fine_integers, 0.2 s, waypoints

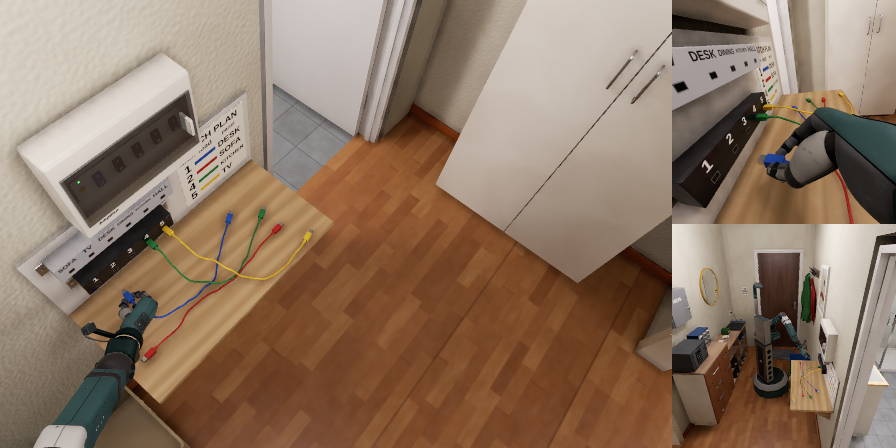R 16 -743 126, 48 -61 -63, -79 -61 0, 4, tips 17 32 124, 16 58 125, 6 45 62. Base. Camera -323 -264 1373, -14 -47 -87, -99 9 11
1569,-74250,12575,22806,-11167,10868,398,1651,3245,12427,1576,5796,12547,632,4489,6243,0,0,0

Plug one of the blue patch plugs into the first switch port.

2864,-74470,12259,22997,-10808,10853,0,1705,4530,12034,1777,4398,12045,625,4517,6333,0,0,-2
